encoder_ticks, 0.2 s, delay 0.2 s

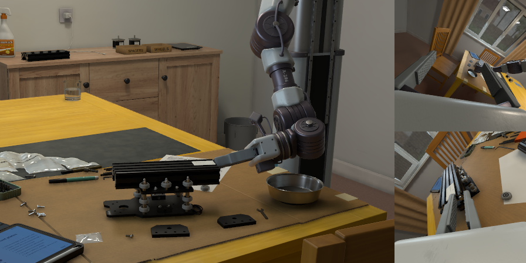R joints 27 33 -68 39 31 -92 -42, 377 -618 86, -24 -94 -23, -83 33 -44, 17. L joints 55 47 -77 83 -6 37 -107, 602 88 360, 29 -95 -7, -93 -30 23, 104. Torso joints 786. Camera 1568 -1296 521, -85 45 -26, 46 89 3
2351,2426,1275,2490,2404,996,1575,17,2679,2587,1172,2997,1977,2474,830,104,786

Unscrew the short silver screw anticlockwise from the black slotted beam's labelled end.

2349,2361,1312,2372,2573,1071,1881,7,2678,2587,1172,2997,1977,2474,829,104,786
